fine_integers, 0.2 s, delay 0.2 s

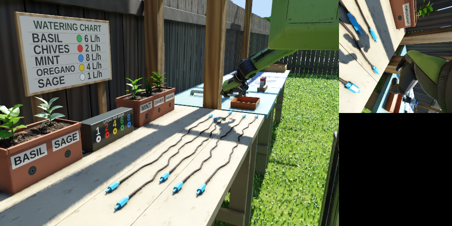R 345 -593 89, -10 -67 -73, 100 -6 -8, 13, tips 17 27 106, 17 67 108, 6 44 74, -10 40 66. Base. Camera 50 750 370, 42 -87 -26, -90 -44 0
34527,-59262,8876,18435,17918,-7981,1331,1701,2691,10644,1748,6690,10799,610,4354,7429,-988,4034,6587,0,0,0

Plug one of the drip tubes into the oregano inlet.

34505,-59212,5322,18445,17921,-7981,1328,1686,2724,10622,1694,6694,10722,607,4358,7443,-986,4033,6596,10,0,2
